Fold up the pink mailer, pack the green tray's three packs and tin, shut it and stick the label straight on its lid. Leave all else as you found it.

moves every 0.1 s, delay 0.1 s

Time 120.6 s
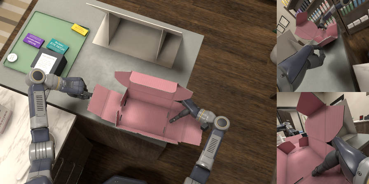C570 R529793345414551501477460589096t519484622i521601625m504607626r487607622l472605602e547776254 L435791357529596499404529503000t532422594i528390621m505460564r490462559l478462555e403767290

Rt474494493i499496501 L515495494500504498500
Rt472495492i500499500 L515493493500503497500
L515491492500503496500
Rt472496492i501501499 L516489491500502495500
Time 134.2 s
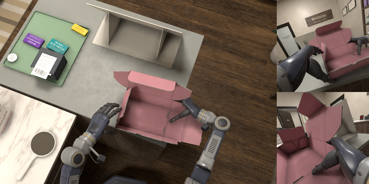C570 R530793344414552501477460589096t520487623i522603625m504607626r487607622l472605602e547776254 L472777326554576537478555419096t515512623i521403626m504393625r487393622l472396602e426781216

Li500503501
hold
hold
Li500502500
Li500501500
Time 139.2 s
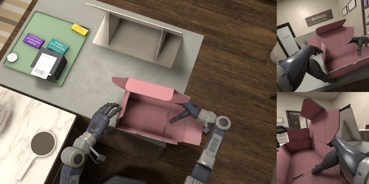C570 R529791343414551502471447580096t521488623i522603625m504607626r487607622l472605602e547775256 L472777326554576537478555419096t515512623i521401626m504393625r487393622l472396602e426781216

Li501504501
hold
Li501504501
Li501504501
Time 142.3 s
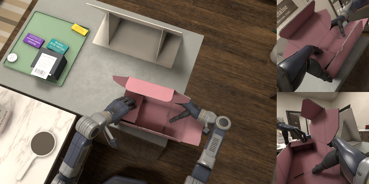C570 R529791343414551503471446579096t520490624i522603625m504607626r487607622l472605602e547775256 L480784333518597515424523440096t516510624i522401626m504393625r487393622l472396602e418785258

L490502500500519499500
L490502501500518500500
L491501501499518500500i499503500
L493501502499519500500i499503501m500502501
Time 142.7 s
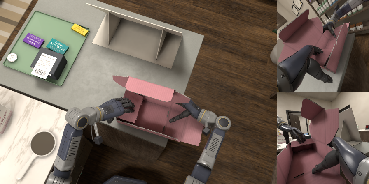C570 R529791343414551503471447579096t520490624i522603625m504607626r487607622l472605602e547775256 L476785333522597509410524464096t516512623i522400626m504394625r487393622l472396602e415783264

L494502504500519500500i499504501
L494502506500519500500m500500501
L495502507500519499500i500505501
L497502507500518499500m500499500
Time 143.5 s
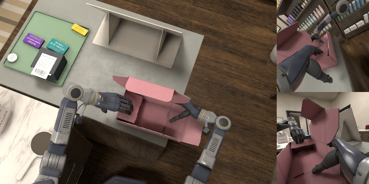C570 R529791343414551503471446579096t520490624i522603625m504607626r487607622l472605602e547775256 L473786338526596495405526518096t516512623i520400626m504393626r487393622l472396602e411772285

hold
hold
Ri501499500 Li501507501
Li501507502
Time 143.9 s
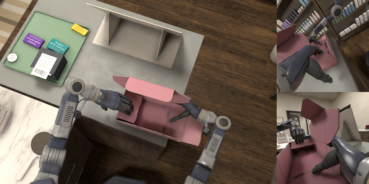C570 R529791343414551503471446579096t520490624i522603625m504607626r487607622l472605602e547775256 L473786338526596494406527523096t516512623i521401626m504393626r487393622l472396602e411772286

hold
Li500507502
hold
hold
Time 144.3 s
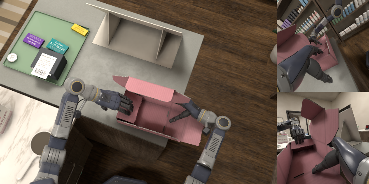C570 R529791343414551503471446579096t520490624i523602625m504607626r487607622l472605602e547775256 L473786338526596494406527523096t516512623i521402626m504393626r487393622l472396602e411772286

hold
hold
Li500505501
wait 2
Li500504500
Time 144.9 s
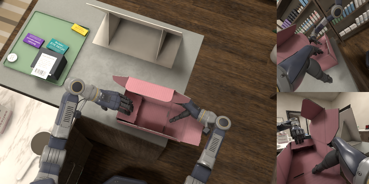C570 R529791343414551503471446579096t520490624i523602625m504607626r487607622l472605602e547775256 L473786338526596494406527523096t516512623i521402626m504393626r487393622l472396602e411772286

hold
Li500503500
hold
Li500504501
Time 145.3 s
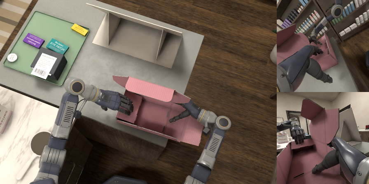C570 R529791343414551503471446579096t520490624i523602625m504607626r487607622l472605602e547775256 L473786338526596494406527523096t516512623i521401626m504393626r487393622l472396602e411772286

Li500505501
Li500506501
Li500507502
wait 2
L502500504500502501500t499489502i500502501m500505500r500505500l500503502
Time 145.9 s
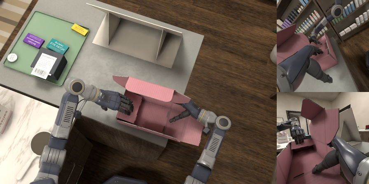C570 R529791343414551503471446579096t520490624i523602625m504607626r487607622l472605602e547775256 L473786338526596494406527523096t516512623i521403626m504393626r487393622l472396602e411772286

L504499507500504501500i500498500
L504500506i500496499
Ri500499500 L503500502t500495500i500495498m500504499r500504500l501503501
L503500499t500497500i500496499m500504500r500504500l501504502
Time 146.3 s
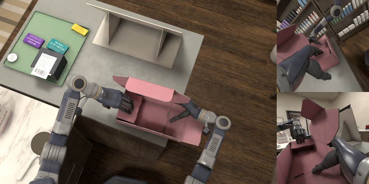C570 R529791343414551502471447579096t520489624i523602625m504607626r487607622l472605602e547775256 L474786340525597493407526526087t515501625i521400626m504398626r487398622l472399604e412770289

L503500499t500497500i500496499m500504500r500504500l500502501
L503500499t500495500m500505500r500504500l500499500
Ri501499500 L503500499m499500500r500504500l500503501
L503500499t500496500m500499500r500504500l500504502
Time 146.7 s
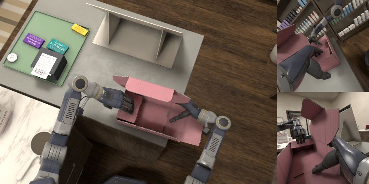C570 R529791343414551503471447579096t520490624i523601625m504607626r487607622l472605602e547775256 L475785340525597493407526526082t515497625i521397625m504403625r488403622l472401605e412770289

L503499499t500496500r500504500l500502501
L503499499t500496500r500504500l500503501
L503500500r500505500l500503501
L503500500t500497500r500505500
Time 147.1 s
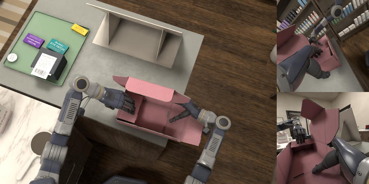C570 R529791343414551503471447579096t520489624i523601625m504607626r487607622l472605602e547775256 L476785340525597493407526526078t515492625i521396625m504401625r488408622l472406607e413770289

L503499499t500497500r500505500l500507502
L503499499t500497500r500505500l500510502
L503500499t500497500r500505500
L503500499t500497500r500505500l500505500
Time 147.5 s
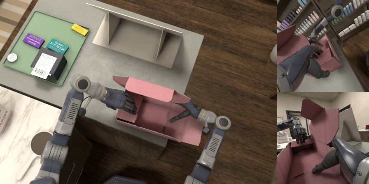C570 R529791343414551503471447579096t520490624i523601625m504607626r487607622l472605602e547775256 L478785339525597493407526526075t515489625i521396625m504401625r488413622l472415609e413770289

L503500499r500505500l500504500
L502500499t500498500r500505500l500504500
L502501500500500501500t500498500r500505500l500505500
L501503500500500503500t500498500r500505500l500504500
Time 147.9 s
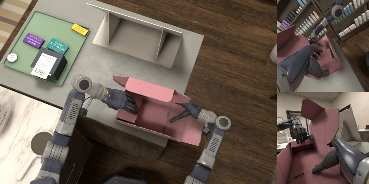C570 R529791343414551503471447579096t520490624i523601625m504607626r487607622l472605602e547775256 L479784339525597493407526526073t515487625i521396625m504401625r488418622l472420609e413770289

L500506500501500505500i500502501m500502500r500486500l500489499
L498507501502500506500t500495499i500504501m500503500l500481497
L498507501501500505500r500487500l500484497
L497507501501500503500t500495499i500503501m500503500r500498500
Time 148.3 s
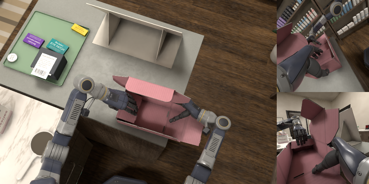C570 R529791343414551503471447579096t520490624i523601625m504607626r487607622l472605602e547775256 L479787339518598495405519526067t515483624i521400626m504402625r488406622l472408608e414769290

L497506501501500503500
L497505501t500497500i500503500m500504500r500501500l500501501
L496505501500500503500
L496504501
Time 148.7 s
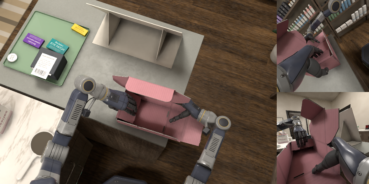C570 R529791343414551503471447579096t520490624i523601625m504607626r487607622l472605602e547775256 L477789340515599496405515527061t515479624i521402626m504403625r488406622l472405607e413769290

L497503501501500502500t500499500i500502500m500504500l501502501
L497502501501500502500t500499500m500505500
L497502501501500502500t500499500
L497501501500500502500t500499500i500502500
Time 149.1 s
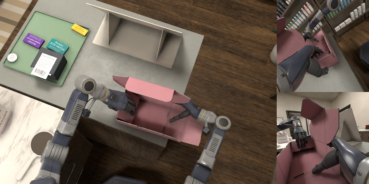C570 R529791343414551503471447579096t520490624i523601625m504607626r487607622l472605602e547775256 L476790340512599497404512527059t515478624i521403626m504404625r488406622l473407608e413769290

L497501501t500499500
L497501501t500499500
L497501502t500499500i500502500m500505500l500501500
Lt500499500
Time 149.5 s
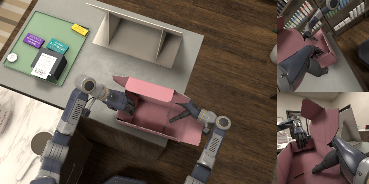C570 R529791343414551503471447579096t520490624i523601625m504607626r487607622l472605602e547775256 L475791340510599497404511527057t515477624i521404626m504405625r488406622l473407608e413769290

L498500501t500499500
L498500501500499498500t500499500
L498499501499499496500t500499500i500502500
L498498501498500492500m500505500l500501501
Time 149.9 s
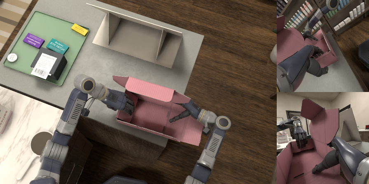C570 R529791343414551503471447579096t520490624i523601625m504607626r487607622l472605602e547775256 L475791341512599496404513526055t515476624i521405626m504406625r488406622l473408608e412769290

L498499500497500488500t500499499
L498499500496500486500t500498499
L497499501496500485500t500498500i500501500m500504500
L497499501496500485500
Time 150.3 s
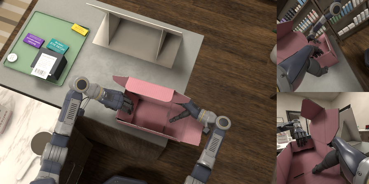C570 R529791343414551503471447579096t520490624i523601625m504607626r487607622l472605602e547775256 L475790341530595492408531526052t515474623i521407626m504408625r488406622l473409609e412771287

L497500500496500487500i500501500m500504500l500501500
L499500500498500492500i500502500m500504500
Lt500499500m500504500l500501500
Lm500504500
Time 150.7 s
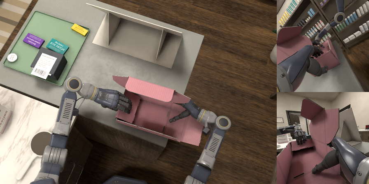C570 R529791343414551503471447579096t520490624i523601625m504607626r487607622l472605602e547775256 L475789341544589488415546524050t515473623i521408626m504409625r488406622l473411609e412772286

Lt500499500m500504500l500501500
Lt500499500i500501500m500504500
L500501500501500504500m500504500
L502501499503500510500t500499500i500502500m500504500
L505500499504500515500m500504500l500501500
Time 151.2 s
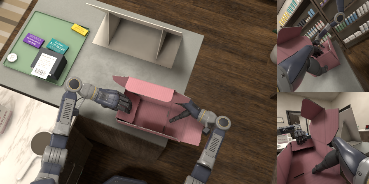C570 R529791343414551503471447579096t520490624i523601625m504607626r487607622l472605602e547775256 L475789341540591489413542525048t515472623i521409626m504410625r488406622l473412609e412772286

L506500499504500517500t500499500m500504500
L504501499503500514500t500499500i500501500l500501500
L502501499t500498500i500501500m500503500l500501500e497497503
L500501499500500498500i500502500m500503500
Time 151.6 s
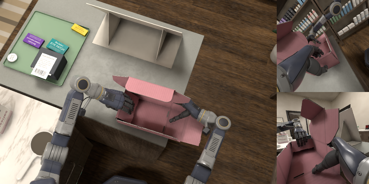C570 R529791343414551503471447579096t520490624i523601625m504607626r487607622l472605602e547775256 L476789340521598494406521526044t515471623i521411626m504413625r488406622l473413609e412770289

L498501500497500490500l500501500
L497501501496500485500t500499499i500502500m500503500l500501500
L496500501496500484500t500499499l500502500
L497500501496500487500
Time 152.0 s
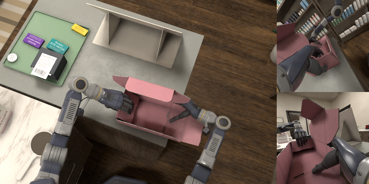C570 R529791343414551503471447579096t520490624i523601625m504607626r487607622l472605602e547775256 L476789340536593490411537525042t516470623i521412626m504413625r488406622l473414609e412772286

Lt500499500
L500500500
hold
hold
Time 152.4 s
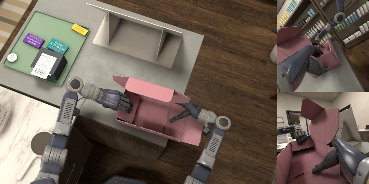C570 R529791343414551503471447579096t520490624i523601625m504607626r487607622l472605602e547775256 L476789340544589487414545524041t516469623i521413626m504414625r488406622l473416609e412772286

L502500499502500507500
L504500499504500513500
L506500498505500516500
L506501498504499516500t500498500i500501500
